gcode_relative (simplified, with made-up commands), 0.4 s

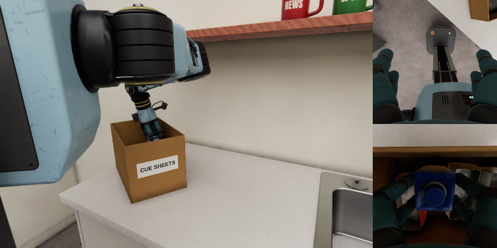R 582 -203 141, 8 -20 -98, -93 -36 0, 48, tips 19 -32 131, 19 32 131, -19 31 131, -19 -30 131. L 319 91 483, 0 0 -100, 0 -100 0, 112, tips 19 66 131, 19 -66 131, -19 -66 131, -19 66 131. Camera -282 -272 454, 95 -7 -29, -8 -100 -4

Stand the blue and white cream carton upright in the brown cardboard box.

T1 G91 G1 X0.4 Y-0.7 Z-9.9 A0.0 B0.0 C0.0 S32.9
